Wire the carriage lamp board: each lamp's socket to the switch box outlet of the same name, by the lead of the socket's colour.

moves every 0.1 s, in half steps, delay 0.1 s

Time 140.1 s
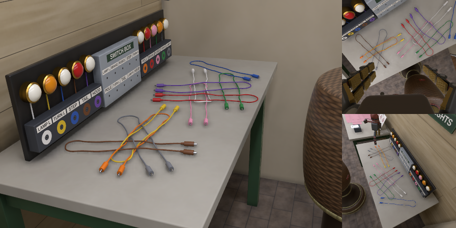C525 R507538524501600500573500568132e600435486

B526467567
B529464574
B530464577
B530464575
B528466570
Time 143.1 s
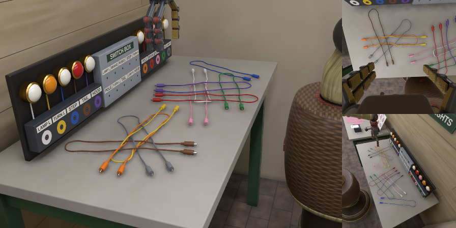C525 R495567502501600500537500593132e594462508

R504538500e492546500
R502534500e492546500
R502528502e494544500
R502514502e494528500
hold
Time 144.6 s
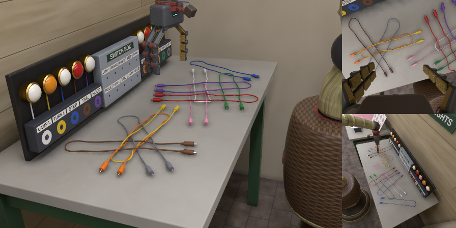C525 R496586512499600502565499576129e594474510

R512576581508576506460
R510578581508578504460
R510576583508578504460
R510574583508576502460
R510560577508572502460
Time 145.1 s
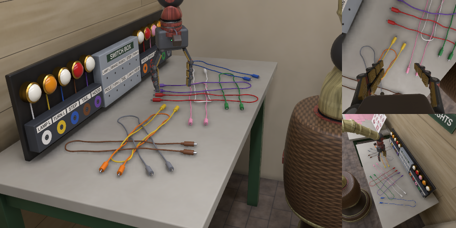C525 R498606532499600508599500516086e588479515

R510546571508566500460
R509526557508554500460
R508514542506540500466
R503502522504522500500
R503498510502510500500
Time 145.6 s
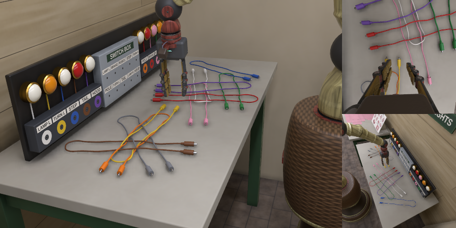C525 R500615547505599513595500468041e580483521

hold
hold
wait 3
R504494502
hold
hold
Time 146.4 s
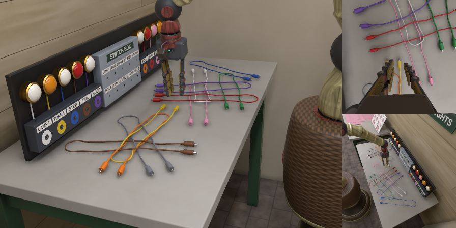C525 R500615547505599513594500466030e580484521

hold
R500512494500498500500
R499530486
R497550480500498500500
R495558482500496500500
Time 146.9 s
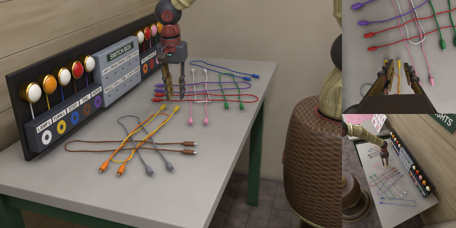C525 R500619546505599513594500467030e578485521

R499552488
R502538494
R504518500
hold
hold
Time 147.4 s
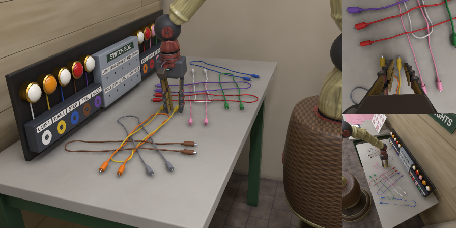C525 R499629543504599513595500469029e572489521

R504502502500500500477
hold
R504502500
hold
hold
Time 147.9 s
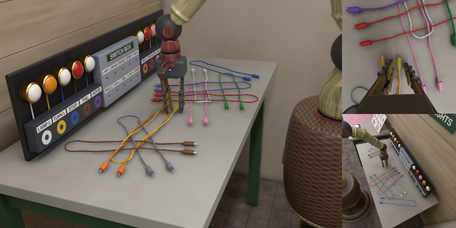C525 R499629543504599513595501469028e572489521

hold
hold
hold
hold
hold
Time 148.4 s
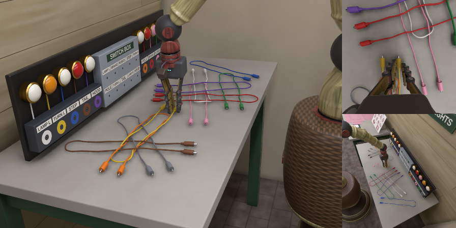C525 R499630543504599513595501469013e572489521

hold
hold
R504484500
R502466498500498498500
R487440487500490500500
R471430472500480500500
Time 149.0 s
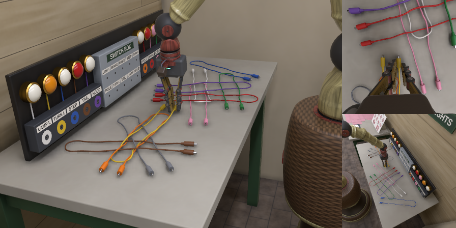C525 R499627543505599513595500469012e574488520

R446434453500464500500
R427448434502450500500
R418462422502442500500
R418472416502440500500
R422482414500438500500
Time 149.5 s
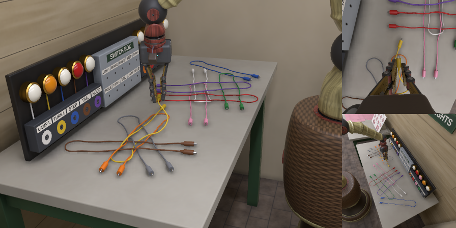C525 R484613530500599516600500503012e572487514

R425490410500436502500
R425494410500436502500
R423496410500436502500
R418496414500438502500
R412494419500440504500
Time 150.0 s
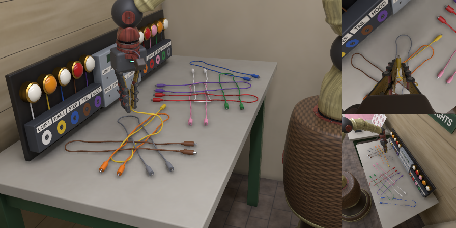C525 R463611507492599514583499556012e562493505

R406490429500442504500
R401490439500446504500
R404502453500454504500
R414514465498462504500
R437526485498476504500
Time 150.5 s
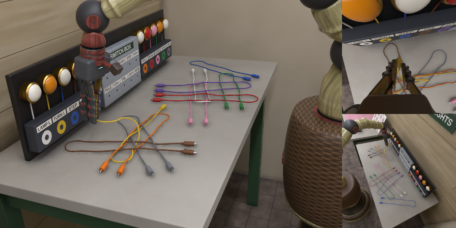C525 R439611489485598509546499589012e547506498

R462530498
R486520505500498502500
R498506506
hold
hold
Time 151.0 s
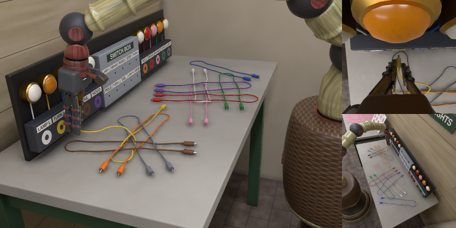C525 R429617487483598507536500593012e540515497

hold
R494500506
R485500509
R485500511
R490498507
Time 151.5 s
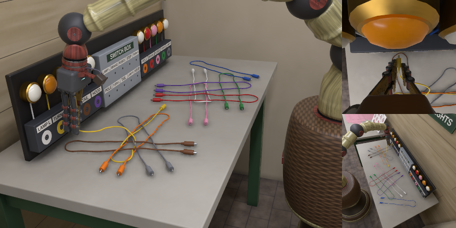C525 R427617488483598507536500593012e538516498

R494494506
R496494504
R494492506500500504500
R490490505502500506500
R488490507503500510500
